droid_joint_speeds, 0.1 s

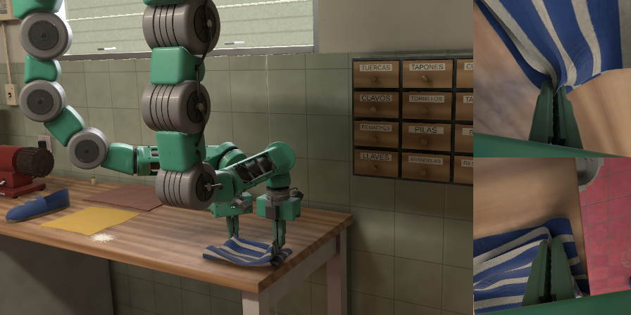R joints -5 -13 6 99 144 112 141, 357 -201 20, 0 0 -100, 13 -99 -1, 3. L joints -40 -9 33 62 148 103 62, 340 -53 10, 0 0 -100, -81 59 0, 3. Torso joints 508. Base. Camera -844 -1056 579, 76 62 -20, 63 -78 -5

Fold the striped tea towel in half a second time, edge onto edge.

[-0.01, 0.00, 0.00, 0.00, 0.00, 0.00, 0.01, 1.00, -0.01, 0.02, -0.03, -0.03, 0.02, -0.04, 0.03, 0.95, 0.000, 0.000, 0.000, 0.00]
